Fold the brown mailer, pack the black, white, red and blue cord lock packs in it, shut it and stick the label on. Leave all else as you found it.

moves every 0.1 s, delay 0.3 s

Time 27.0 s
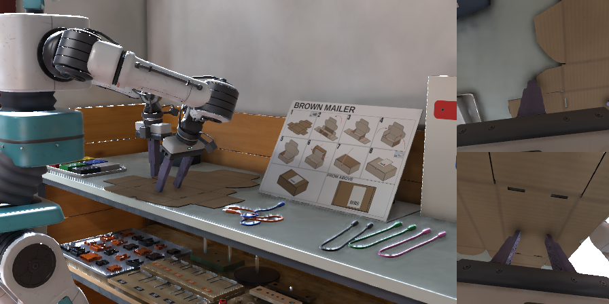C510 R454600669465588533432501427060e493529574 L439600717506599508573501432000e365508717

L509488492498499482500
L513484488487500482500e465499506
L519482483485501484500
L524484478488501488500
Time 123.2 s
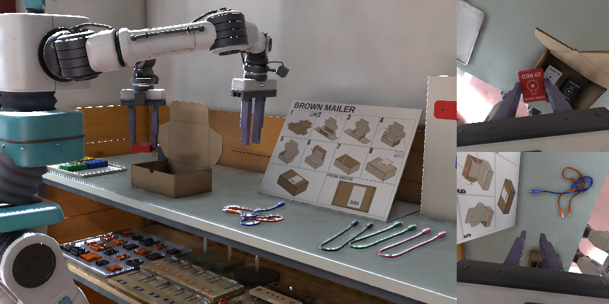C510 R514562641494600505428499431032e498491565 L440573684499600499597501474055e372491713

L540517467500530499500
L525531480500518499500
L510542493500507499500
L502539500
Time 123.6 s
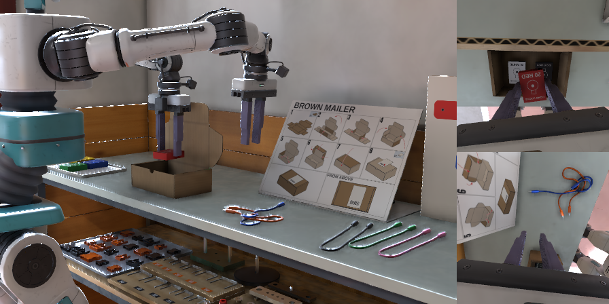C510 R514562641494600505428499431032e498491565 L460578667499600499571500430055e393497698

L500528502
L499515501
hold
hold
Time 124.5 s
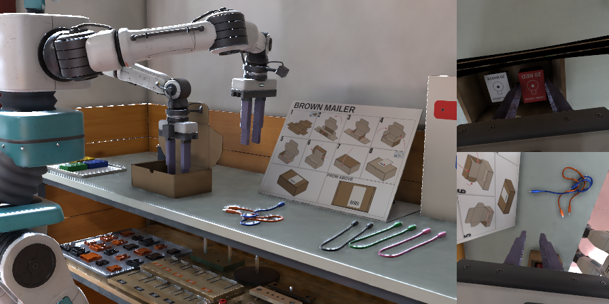C510 R514562641494600506428499431032e498491565 L462594665499600499567500425058e397507695

L500466501
L495455506501500499500
L485457515
L474470528501500499500
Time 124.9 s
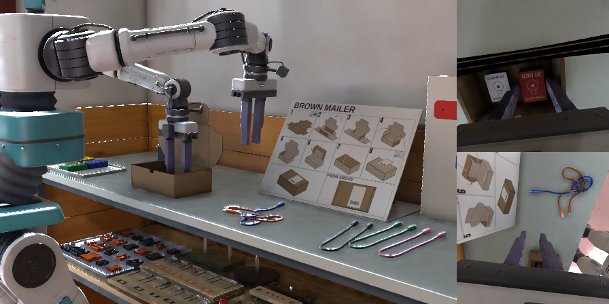C510 R514562641493600506428499431032e498491565 L462591665499600499567500426064e396503696

L465487541502499498500e459484531
L459498547503499498500
L457500548503500498500
L456500548502500498500
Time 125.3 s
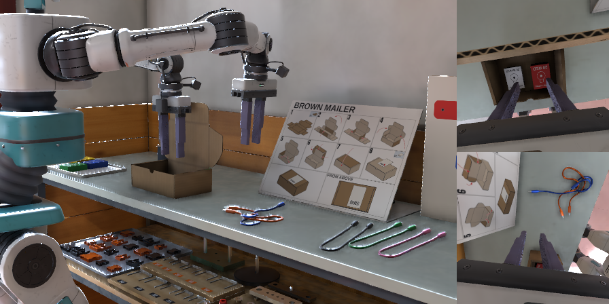C510 R514562641493600506428499431032e498491565 L454575674502600501567500426064e383493707

L456501548502499498500
L457500548503499498500
L458500548503499498500
L457500548503500498500e445501504
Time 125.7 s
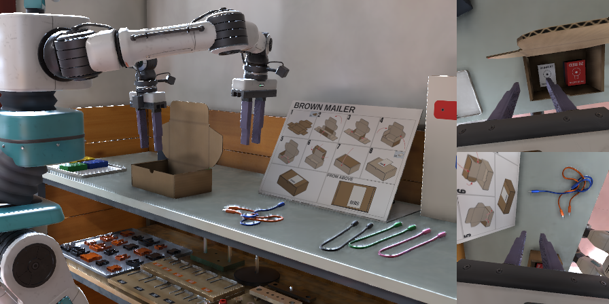C510 R514562641493600506428499431032e498491565 L437574693506600505567500426064e364492716

L457500548503500498500e445502500
L457500548503499498500e448505496
L457500548503499498500e450505492
L458500548503499498500
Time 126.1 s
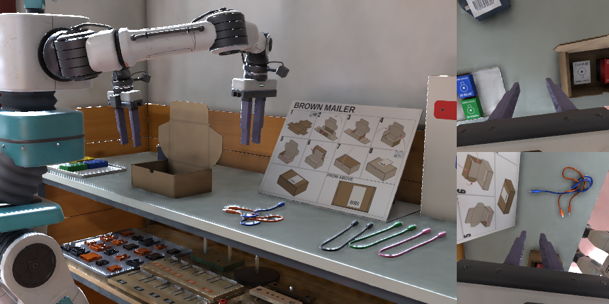C510 R514562641493600506428499431032e498491565 L416574717511599510568500427064e332494720

L458500548503499498500
L458503547503500497500
L461509544503500497500
L470519534503499499500
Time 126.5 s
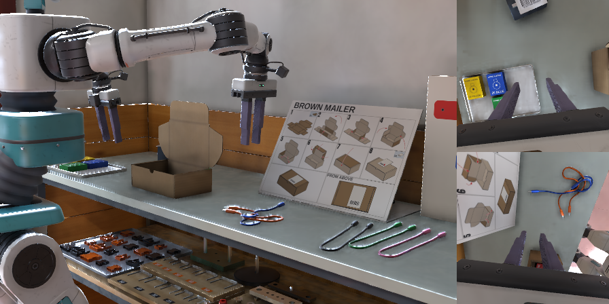C510 R514562641493600506428499431032e498491565 L397574739515598514569500427064e311497716

L481531521502499500500
L491530511
L497515504
hold
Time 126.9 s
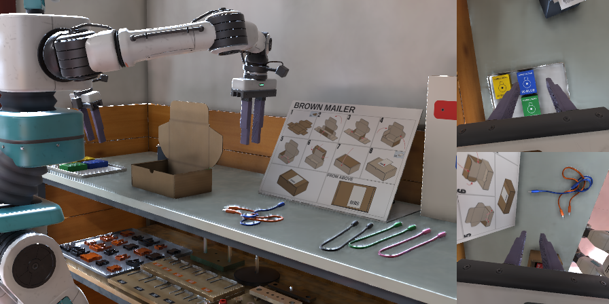C510 R514562641494600506428499431032e498491565 L382581756518597517569500428064e303502712

hold
hold
hold
L500512501500499499504
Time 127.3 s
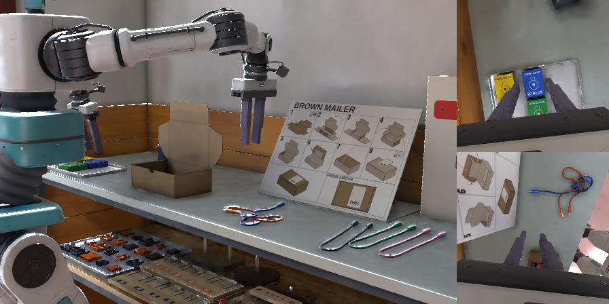C510 R514562641494600506428499431032e498491565 L380587757518597518569500428064e303502713

L500525501
L500527501e506502505
L501522501501499500500e507501503
L501512500e504501502
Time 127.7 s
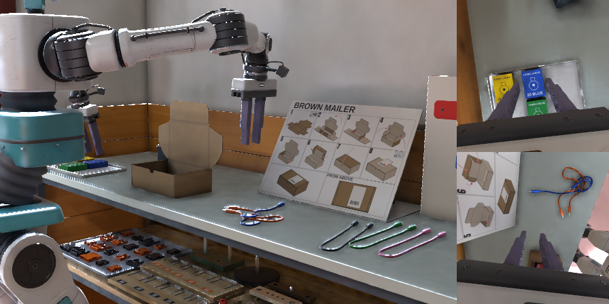C510 R514562641494600506428499431032e498491565 L380592758519597518570500429064e304503713

L499504500500500500500
L500500500
hold
hold
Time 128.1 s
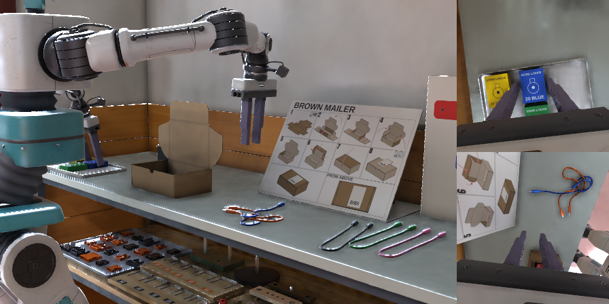C510 R514562641494600506428499431032e498491565 L380598758518597518570500429068e306504714

hold
L500500500500500500496
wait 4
L500500500500500500496
hold
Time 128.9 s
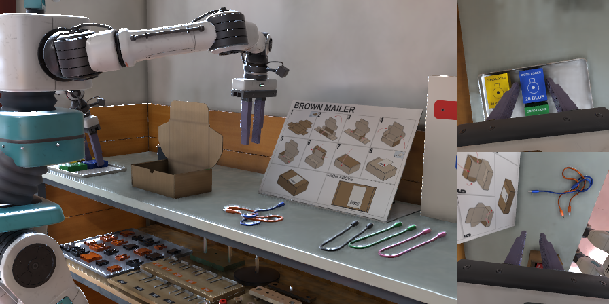C510 R514562641494600506428499431032e498491565 L380598758519597518570500429064e306504714

L500500500500500500496
hold
L500500500500500500496
hold
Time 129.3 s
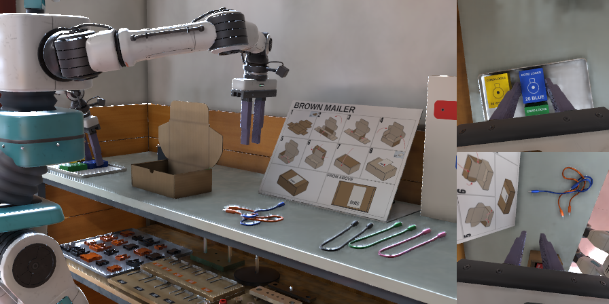C510 R514562641494600506428499431032e498491565 L380598758519597518570500429056e306504714

L500500500500500500496
L500488500
L500466500
L504452495
L510450488
L520460478
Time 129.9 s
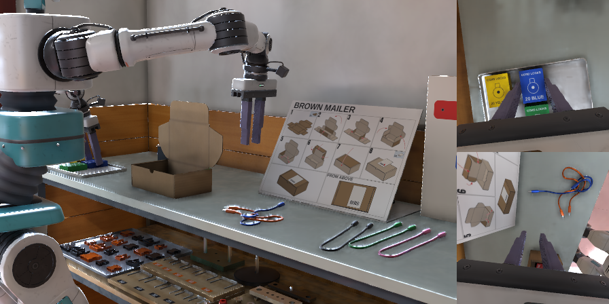C510 R514562641494600505428499431032e498491565 L380594758519597518570500429055e304503713

L532475465500501500500
L540488457e523490510
L542496453e530490512
L542500452499501500500e535490512
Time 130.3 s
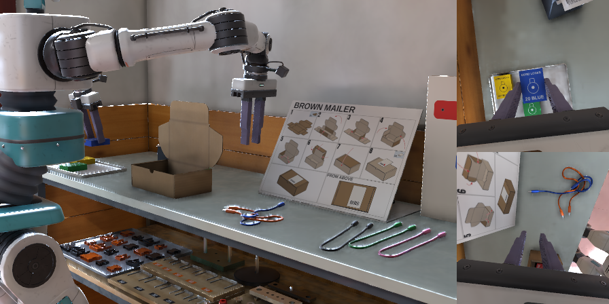C510 R514562641494600506428499431032e498491565 L385576752519596519570500429055e303500712

L543502452
L543501453
L543501452500501500500
L543500452500502499500
